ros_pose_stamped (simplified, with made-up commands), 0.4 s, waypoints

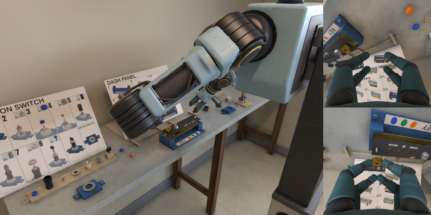R 445 -146 946, 57 9 -82, -15 99 0, 18, tips 19 -18 131, 19 17 131, -19 7 127, -19 -7 127. L 482 130 950, 44 -31 -84, 58 82 0, 31, tips 19 23 131, 19 -24 132, -19 -23 131, -19 23 131. Base. Camera -182 717 1454, 63 -64 -44, -71 -71 1
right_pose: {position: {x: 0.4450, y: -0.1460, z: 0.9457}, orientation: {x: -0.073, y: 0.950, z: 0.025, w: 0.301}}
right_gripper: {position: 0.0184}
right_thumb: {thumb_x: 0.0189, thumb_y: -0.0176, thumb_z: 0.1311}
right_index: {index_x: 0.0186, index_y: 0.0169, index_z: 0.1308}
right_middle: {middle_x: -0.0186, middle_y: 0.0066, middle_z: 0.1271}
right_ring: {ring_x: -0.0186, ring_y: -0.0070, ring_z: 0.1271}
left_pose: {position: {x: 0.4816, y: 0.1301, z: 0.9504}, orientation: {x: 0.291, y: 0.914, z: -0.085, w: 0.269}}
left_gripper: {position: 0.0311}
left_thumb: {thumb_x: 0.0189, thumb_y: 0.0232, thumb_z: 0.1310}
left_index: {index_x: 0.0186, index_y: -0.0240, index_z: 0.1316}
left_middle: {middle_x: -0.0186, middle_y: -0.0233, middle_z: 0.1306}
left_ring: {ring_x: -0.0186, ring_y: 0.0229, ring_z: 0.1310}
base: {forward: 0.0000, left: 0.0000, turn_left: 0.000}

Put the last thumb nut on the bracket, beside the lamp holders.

right_pose: {position: {x: 0.4448, y: -0.1454, z: 0.9312}, orientation: {x: -0.070, y: 0.951, z: 0.024, w: 0.301}}
right_gripper: {position: 0.0032}
right_thumb: {thumb_x: 0.0180, thumb_y: -0.0086, thumb_z: 0.1281}
right_index: {index_x: 0.0196, index_y: 0.0039, index_z: 0.1248}
right_middle: {middle_x: -0.0186, middle_y: 0.0042, middle_z: 0.1262}
right_ring: {ring_x: -0.0186, ring_y: -0.0046, ring_z: 0.1262}
left_pose: {position: {x: 0.4817, y: 0.1299, z: 0.9504}, orientation: {x: 0.291, y: 0.914, z: -0.085, w: 0.269}}
left_thumb: {thumb_x: 0.0189, thumb_y: 0.0232, thumb_z: 0.1309}
left_index: {index_x: 0.0186, index_y: -0.0241, index_z: 0.1315}
left_middle: {middle_x: -0.0186, middle_y: -0.0234, middle_z: 0.1306}
left_ring: {ring_x: -0.0186, ring_y: 0.0232, ring_z: 0.1310}
